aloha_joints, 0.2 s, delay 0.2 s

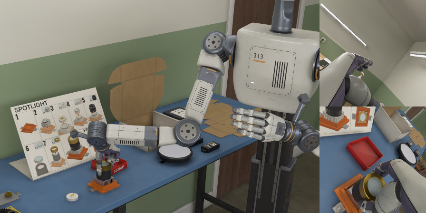R joints 34 0 64 76 -66 -104 105, 332 -545 76, 0 1 -100, -99 -16 -1, 49, tips 21 15 124, 23 80 125, 5 78 125, -10 41 57, -22 41 52. L joints 30 27 -27 110 53 -12 65, 596 43 523, 22 -97 10, -89 -24 -39, 96, tips 15 12 123, 21 -106 124, 4 -106 125, -13 -107 122, -28 -104 102. Torso joints 895. Base. Camera 1896 445 1043, -84 -41 -35, -45 89 4
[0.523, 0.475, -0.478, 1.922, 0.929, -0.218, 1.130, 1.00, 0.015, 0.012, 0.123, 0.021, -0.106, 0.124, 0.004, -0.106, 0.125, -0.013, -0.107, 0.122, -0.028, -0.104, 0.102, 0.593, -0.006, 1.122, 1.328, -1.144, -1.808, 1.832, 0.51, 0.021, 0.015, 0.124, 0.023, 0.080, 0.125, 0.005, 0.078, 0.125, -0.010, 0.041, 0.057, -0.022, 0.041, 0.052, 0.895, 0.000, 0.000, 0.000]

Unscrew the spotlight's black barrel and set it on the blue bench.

[0.524, 0.471, -0.476, 1.922, 0.926, -0.223, 1.130, 1.00, 0.015, 0.012, 0.123, 0.021, -0.106, 0.124, 0.004, -0.106, 0.125, -0.013, -0.107, 0.122, -0.028, -0.104, 0.102, 0.261, -0.018, 0.798, 1.590, -0.852, -1.676, 1.391, 0.36, 0.015, 0.054, 0.112, 0.022, 0.060, 0.121, 0.006, 0.059, 0.120, -0.011, 0.043, 0.056, -0.022, 0.042, 0.051, 0.894, 0.000, 0.000, 0.000]
